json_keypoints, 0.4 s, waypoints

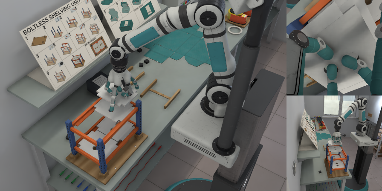R 463 169 307, -1 4 -100, 100 -2 -1, 21, tips 0 -16 129, 100 -33 140, 14 13 132, -15 13 132, -89 -29 145. Base. Camera -273 1051 1417, 41 -59 -70, -82 -57 1
{"arm": {"points": [463.8, 164.2, 426.4, 442.7, 169.0, 306.7, 483.4, 168.4, 306.4], "thumb": [0.0, -15.9, 129.1], "index": [100.1, -32.6, 139.8], "middle": [14.3, 12.9, 131.8], "ring": [-14.8, 13.5, 132.0], "little": [-88.9, -28.6, 145.2]}, "base": [0.0, 0.0, 0.000]}

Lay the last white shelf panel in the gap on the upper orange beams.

{"arm": {"points": [463.7, 312.9, 427.5, 449.4, 313.4, 307.6, 475.6, 312.9, 307.3], "thumb": [0.0, -16.1, 129.6], "index": [100.0, -32.5, 140.3], "middle": [8.5, 11.6, 129.2], "ring": [-9.1, 12.0, 129.4], "little": [-89.1, -29.0, 145.0]}, "base": [0.0, -0.2, 0.000]}
